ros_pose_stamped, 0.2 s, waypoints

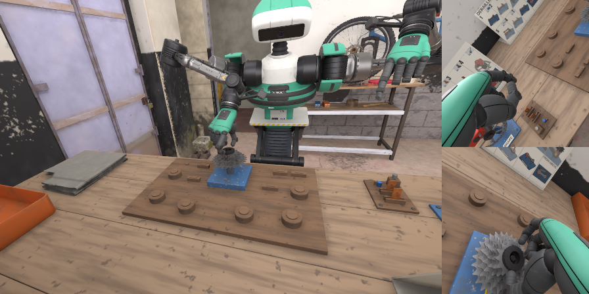R 484 -138 121, -1 0 -100, 97 -25 -1, 30, tips 16 16 107, 16 77 107, 6 44 73, -10 41 63, -22 40 58. L 395 300 281, 0 -1 -100, -91 42 0, 0, tips 33 -78 94, 29 -110 122, 6 -40 64, -10 -38 59, -22 -37 54. Base. Camera 1054 43 421, -85 -31 -43, -29 95 -10
right_pose: {position: {x: 0.4835, y: -0.1376, z: 0.1208}, orientation: {x: -0.792, y: -0.610, z: 0.005, w: 0.003}}
right_gripper: {position: 0.0299}
right_thumb: {thumb_x: 0.0158, thumb_y: 0.0157, thumb_z: 0.1070}
right_index: {index_x: 0.0161, index_y: 0.0774, index_z: 0.1073}
right_middle: {middle_x: 0.0063, middle_y: 0.0439, middle_z: 0.0734}
right_ring: {ring_x: -0.0097, ring_y: 0.0408, ring_z: 0.0633}
right_little: {little_x: -0.0218, little_y: 0.0396, little_z: 0.0575}
left_pose: {position: {x: 0.3947, y: 0.3004, z: 0.2809}, orientation: {x: 0.537, y: -0.844, z: 0.003, w: 0.004}}
left_gripper: {position: 0.0000}
left_thumb: {thumb_x: 0.0326, thumb_y: -0.0782, thumb_z: 0.0943}
left_index: {index_x: 0.0286, index_y: -0.1097, index_z: 0.1217}
left_middle: {middle_x: 0.0057, middle_y: -0.0403, middle_z: 0.0643}
left_ring: {ring_x: -0.0099, ring_y: -0.0379, ring_z: 0.0586}
left_little: {little_x: -0.0219, little_y: -0.0370, little_z: 0.0543}
base: {forward: 0.0000, left: 0.0000, turn_left: 0.000}

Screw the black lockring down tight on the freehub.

right_pose: {position: {x: 0.4863, y: -0.1379, z: 0.1208}, orientation: {x: -0.624, y: -0.781, z: 0.002, w: 0.003}}
right_gripper: {position: 0.0297}
right_thumb: {thumb_x: 0.0153, thumb_y: 0.0154, thumb_z: 0.1072}
right_index: {index_x: 0.0156, index_y: 0.0774, index_z: 0.1073}
right_middle: {middle_x: 0.0063, middle_y: 0.0439, middle_z: 0.0736}
right_ring: {ring_x: -0.0097, ring_y: 0.0408, ring_z: 0.0654}
right_little: {little_x: -0.0217, little_y: 0.0396, little_z: 0.0591}
left_pose: {position: {x: 0.3951, y: 0.2998, z: 0.2812}, orientation: {x: 0.537, y: -0.844, z: 0.003, w: 0.003}}
left_index: {index_x: 0.0288, index_y: -0.1103, index_z: 0.1212}
left_middle: {middle_x: 0.0057, middle_y: -0.0397, middle_z: 0.0644}
left_ring: {ring_x: -0.0100, ring_y: -0.0374, ring_z: 0.0592}
left_little: {little_x: -0.0217, little_y: -0.0371, little_z: 0.0543}
base: {forward: -0.0001, left: 0.0001, turn_left: 0.000}
